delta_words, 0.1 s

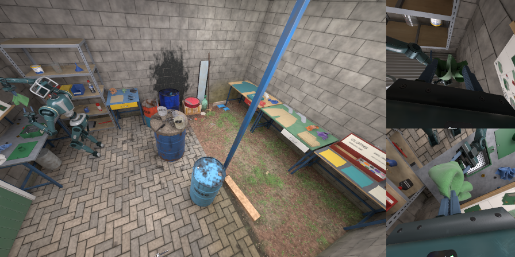R -2294 1029 1552, 0 100 0, 8 0 -100, 2. L -2261 1212 1520, -40 -63 66, -85 -1 -53, 60. Base. Camera 1540, 5 69 72, 100 -7 0

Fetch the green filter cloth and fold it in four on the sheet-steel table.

R right 1 up 3 near 1 cw 3 close 2 L left 2 up 1 away 2 tipaway 1 ccw 1 B500500500
